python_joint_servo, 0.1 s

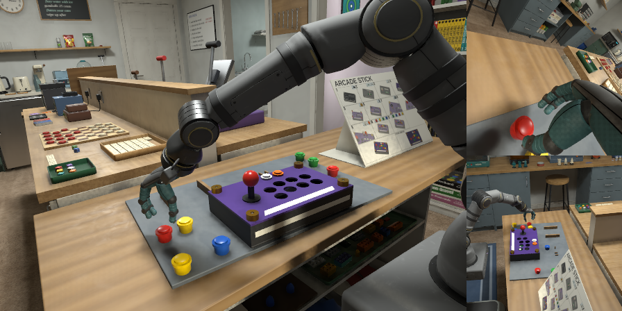R joints -20 32 29 92 -48 30 47, 477 365 67, 0 0 -100, 87 49 0, 44, tips 13 11 104, 20 67 105, 5 68 105. Torso joints 447. Base. Camera -61 498 358, 82 -47 -31, -51 -86 -6
arm.servo_j([-0.352, 0.551, 0.503, 1.602, -0.829, 0.516, 0.821])
arm.gripper.move(0.044)
arm.move_thumb(0.013, 0.011, 0.104)
arm.move_index(0.020, 0.067, 0.105)
arm.move_middle(0.005, 0.068, 0.105)
torso.move(0.447)
base.move(0.000, 0.000, 0.000)

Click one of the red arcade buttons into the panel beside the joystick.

arm.servo_j([-0.393, 0.592, 0.444, 1.625, -0.884, 0.450, 0.890])
arm.gripper.move(0.030)
arm.move_thumb(0.013, 0.017, 0.104)
arm.move_index(0.020, 0.062, 0.105)
arm.move_middle(0.005, 0.062, 0.105)
